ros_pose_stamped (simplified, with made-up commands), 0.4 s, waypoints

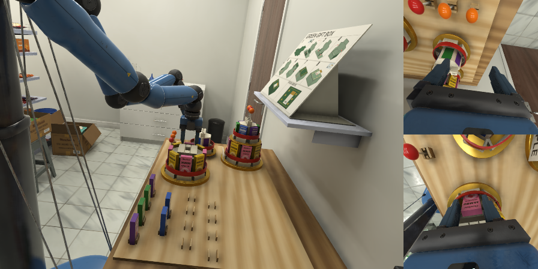R 503 198 113, 0 0 -100, 98 -19 0, 51. L 526 434 165, 39 -9 -91, 24 97 0, 92. Base. Camera 339 -821 523, 20 92 -33, 98 -17 11
right_pose: {position: {x: 0.5028, y: 0.1975, z: 0.1135}, orientation: {x: 0.772, y: 0.635, z: 0.000, w: 0.002}}
right_gripper: {position: 0.0506}
left_pose: {position: {x: 0.5257, y: 0.4340, z: 0.1653}, orientation: {x: 0.119, y: 0.971, z: -0.023, w: 0.205}}
left_gripper: {position: 0.0920}
base: {forward: 0.0000, left: 0.0000, turn_left: 0.000}

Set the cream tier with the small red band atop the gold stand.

right_pose: {position: {x: 0.4996, y: 0.1920, z: 0.1493}, orientation: {x: 0.767, y: 0.642, z: 0.000, w: 0.002}}
right_gripper: {position: 0.0476}
left_pose: {position: {x: 0.5326, y: 0.4242, z: 0.1657}, orientation: {x: 0.119, y: 0.971, z: -0.023, w: 0.205}}
base: {forward: -0.0001, left: 0.0002, turn_left: 0.000}
